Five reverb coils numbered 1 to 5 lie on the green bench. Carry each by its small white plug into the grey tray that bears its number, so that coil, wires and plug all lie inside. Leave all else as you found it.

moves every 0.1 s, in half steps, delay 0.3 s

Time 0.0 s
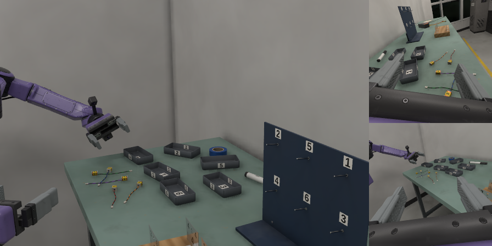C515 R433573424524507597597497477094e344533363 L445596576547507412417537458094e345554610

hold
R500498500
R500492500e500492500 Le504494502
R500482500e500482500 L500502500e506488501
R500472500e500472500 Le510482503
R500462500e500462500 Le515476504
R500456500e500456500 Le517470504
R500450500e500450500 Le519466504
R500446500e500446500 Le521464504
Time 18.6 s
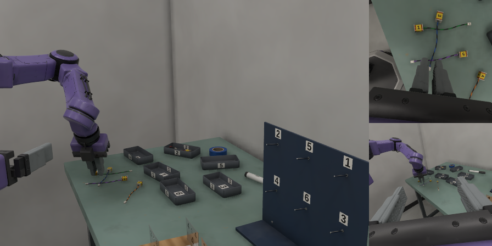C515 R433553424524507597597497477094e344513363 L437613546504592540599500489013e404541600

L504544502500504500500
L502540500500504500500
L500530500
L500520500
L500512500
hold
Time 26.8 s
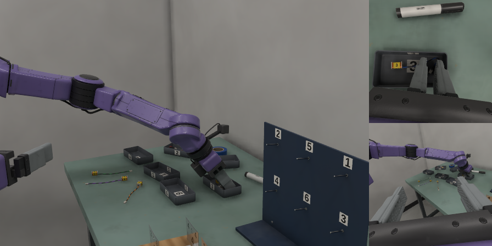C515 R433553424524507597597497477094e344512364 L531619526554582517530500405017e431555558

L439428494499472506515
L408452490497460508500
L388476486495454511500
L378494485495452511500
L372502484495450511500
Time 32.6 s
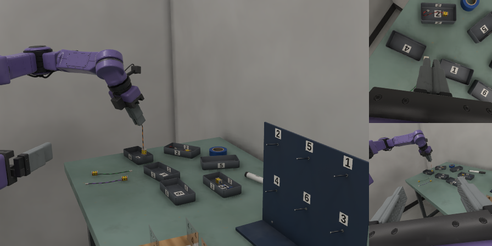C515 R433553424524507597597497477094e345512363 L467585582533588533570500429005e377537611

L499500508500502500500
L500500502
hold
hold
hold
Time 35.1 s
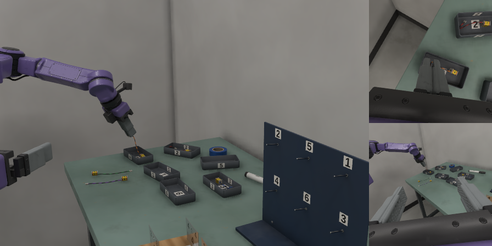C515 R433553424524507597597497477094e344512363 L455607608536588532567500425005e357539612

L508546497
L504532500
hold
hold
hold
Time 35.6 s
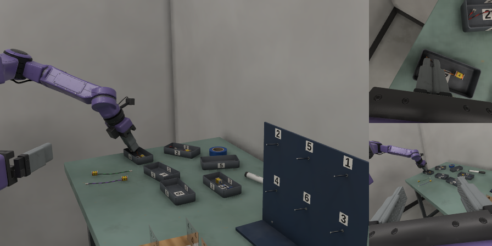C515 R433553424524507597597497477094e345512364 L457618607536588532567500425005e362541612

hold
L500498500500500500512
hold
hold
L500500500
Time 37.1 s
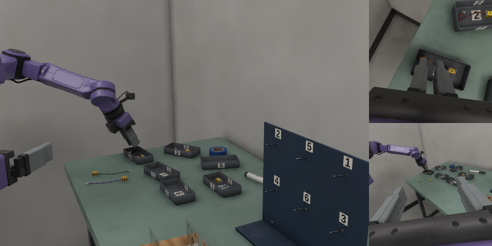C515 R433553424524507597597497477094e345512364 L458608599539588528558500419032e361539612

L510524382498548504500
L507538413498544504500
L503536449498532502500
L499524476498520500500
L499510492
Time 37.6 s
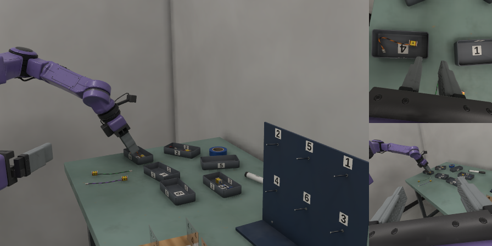C515 R433553424524507597597497477094e345512363 L460609576543589516533501406032e370539612

hold
hold
hold
L500518498500500500490
L499534494500502500484
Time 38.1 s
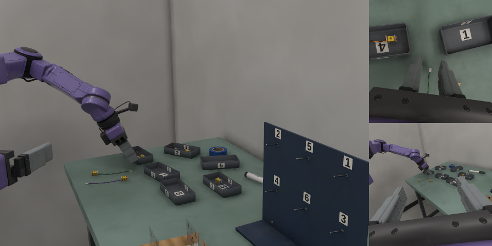C515 R433553424524507597597497477094e345512364 L460613571544589510522500402032e370539612

L497544494500504500500
L500540496
L500532500500504500500
L500522500
hold
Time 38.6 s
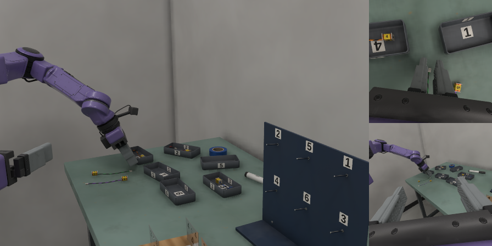C515 R433553424524507597597497477094e345512363 L460618570544589509521500402016e372539612

hold
hold
L498502500500500500484
hold
hold
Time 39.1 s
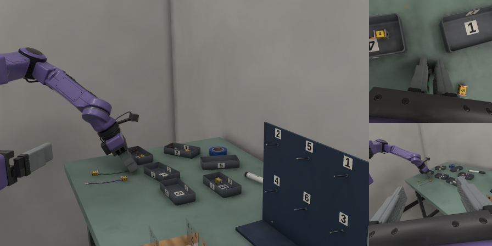C515 R433553424524507597597497477094e345512363 L460621570544589509520500402016e373540612

L500502500
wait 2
L494490499498500504500
L485476496499500508500
L471456493497500510500
L459438488498500514500
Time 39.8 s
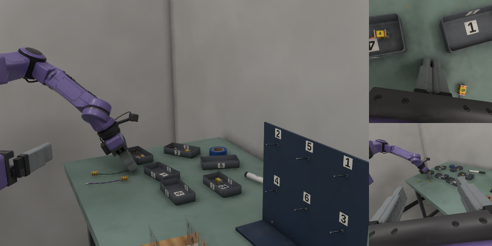C515 R433553424524507597597497477094e345512364 L460621570544589509520500402005e373540612

L442422486498500516500
L432406483496502519500e448484504
L430394481496502519500
L438390482498502516500
L462394480
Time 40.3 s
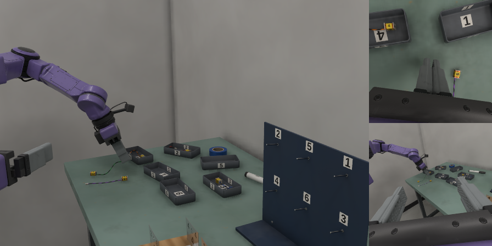C515 R433553424523507597597497477094e345512364 L451607568536593507519500402005e366538612

L491404477500502504500
L531420473500502498500
L565438469501504492500
L597460466502502486500
L617478461504502481500
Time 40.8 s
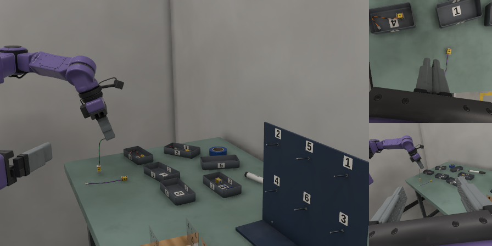C515 R433553424524507597597497477094e345512364 L447589564531595506518500402005e362537612

L628492458504502479500
L634498456504502479500
L636502455502504482500
L636502457502502482500
L625504461502502486500
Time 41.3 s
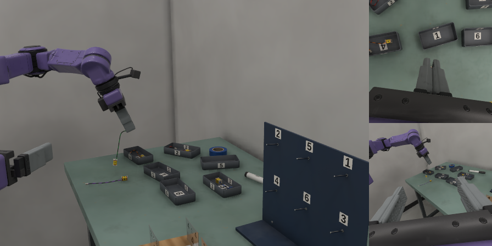C515 R433553424524507597597497477094e345512364 L466585557540591507517500401005e382537610

L609502466501502488500
L586502473501502492500
L564502479
L539500488
hold
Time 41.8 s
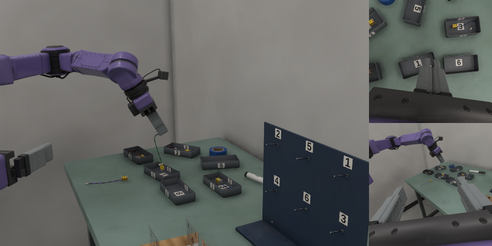C515 R433553424524507597597497476094e344512363 L490586550547588507515500401005e401537602

L508500497
hold
hold
hold
hold
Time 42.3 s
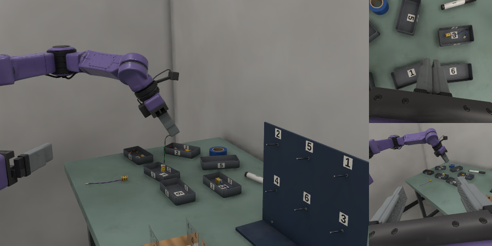C515 R433553424524507597597497477094e345512363 L495586548549587507515500401005e405537599

hold
hold
hold
hold
hold
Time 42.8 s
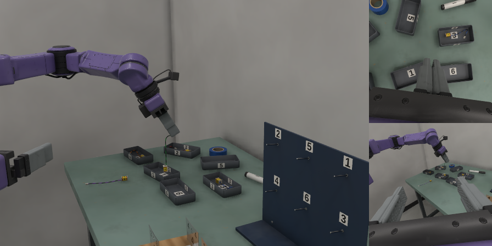C515 R433553424524507597597497477094e345512363 L495586548549587507515500401005e405537599

L498518504
L499536508
L492548517
L485546528
L475534553
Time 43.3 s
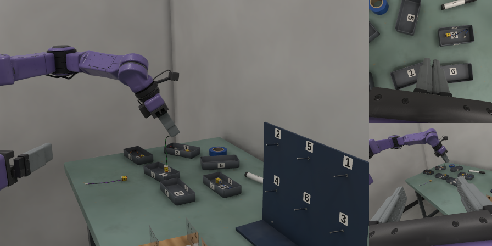C515 R433553424524507597597497477094e345512364 L494588549549587508515500401005e404537600

L466528578
L462530597
L460540599
L454556575
L446572544e450496521
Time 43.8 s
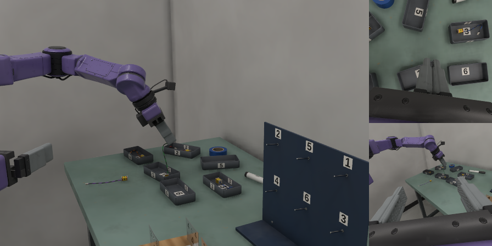C515 R433553424524507597597497477094e345512364 L489596561549587508515500401005e396538604

L450578507
L458578482
L475570476
L488564479
L497556488
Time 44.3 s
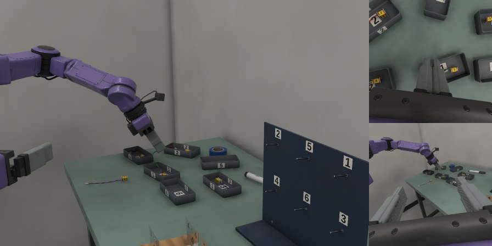C515 R433553424524507597597497477094e345512363 L481608567549587508515500401005e387538608

L499548494
L498532498
L498518498
hold
hold
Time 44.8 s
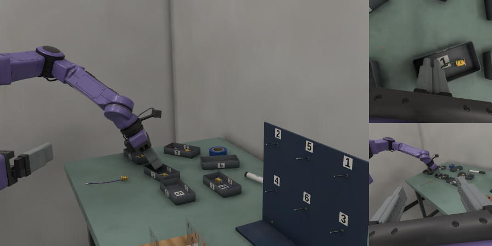C515 R433553424524507597597497477094e345512363 L480619565549587507515500401005e391538607

hold
L500500500500500500510
hold
hold
hold
hold
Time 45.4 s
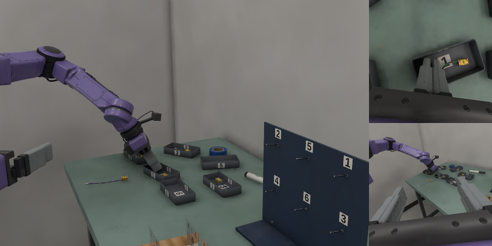C515 R433553424524507597597497477094e345512363 L480620565549587507515500401015e391539607

hold
L500466500
L496438498
L471422489499500508500
L439430478498498516517
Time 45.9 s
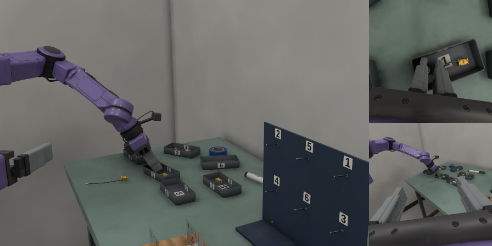C515 R433553424524507597597497477094e345512363 L480620565549587507515500401015e391539607

L410454469497498525500
Re500500502 L390478463495496527500e463488512
Re496506498 L379498459495496529500
L373506457495496529500
L371508457495496529500
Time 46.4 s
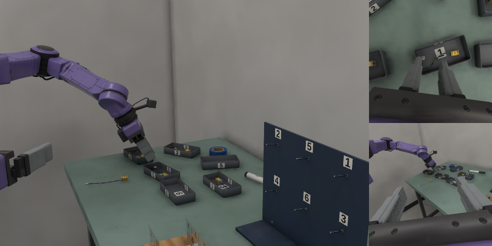C515 R433553424524507597597497477094e345512364 L469607561540591507516500401032e384537609

L371508457495496531500
L371510457493496533500
L375514457494496535500
L396528465493496533500
L425540476495496527500
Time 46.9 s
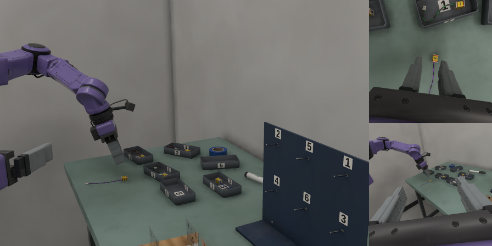C515 R433553424523507597597497477094e344513363 L447608554525597505519500402032e377536611

L456538487
hold
hold
L496502498
hold
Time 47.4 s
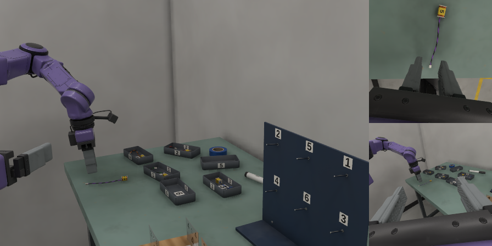C515 R433553424524507597597497477094e344513363 L431614548508600502521500402032e377536611

hold
L500518498500500500490
L500536496500502500484
L500546496
L500542498
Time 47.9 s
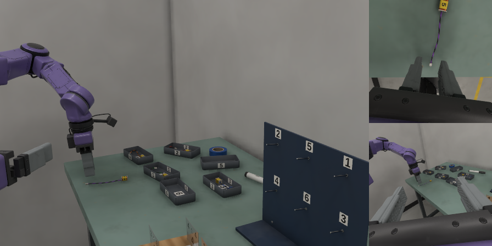C515 R433553424524507597597497477094e344513363 L430615548507600501521500402023e377536611

L500530498500502500500
L500520498
L498512500
hold
hold
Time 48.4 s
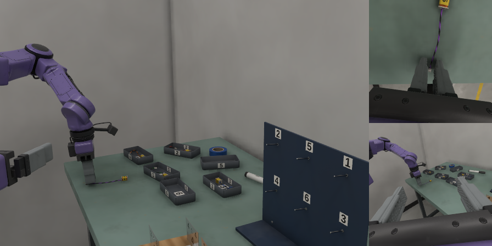C515 R433553424524507597597497477094e344513363 L430622548507600501520500402016e381537610

L500502500500500500484
hold
hold
hold
hold
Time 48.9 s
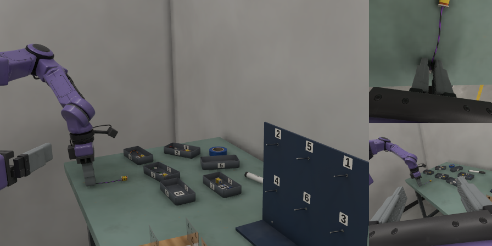C515 R433553424524507597597497477094e344513363 L430622548507600501520500402005e381537610

hold
L508490501
L517476504
L531454507500496498500e496494500
L543436511502492496500e496492500
Re502496502 L560416514501484492500e498492500
L570402519501480488500
L577390520502472484500
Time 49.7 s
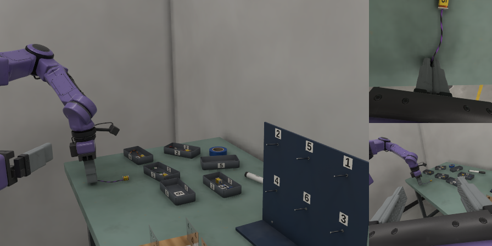C515 R433553424524507597597497477094e344512363 L433619548507600501520500402005e380536610

L577384522502468480500
L579388522502464478500
L581398526502462478500
L588416529502462478500
L596434534501460476500
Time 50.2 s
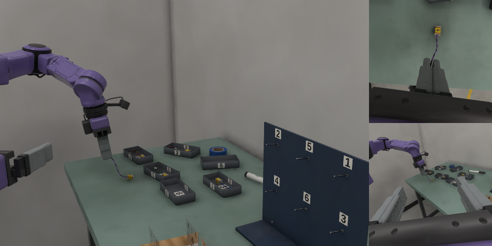C515 R433553424524507597597497477094e345512364 L446599552516599504535498406005e380536610

L611458538503462475500
L621476541503462475500
L631492544501462476500
L636500546501462474500
L636504546501462474500
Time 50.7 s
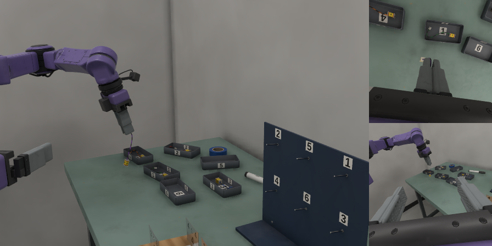C515 R433553424524507597597497477094e345512364 L464585558529595511557492418005e388536608

L636504546501464472500
L636504546501464472500
L634504546503466472500
Re500502500 L621504541501468476500e562512457
L607504537502472478500
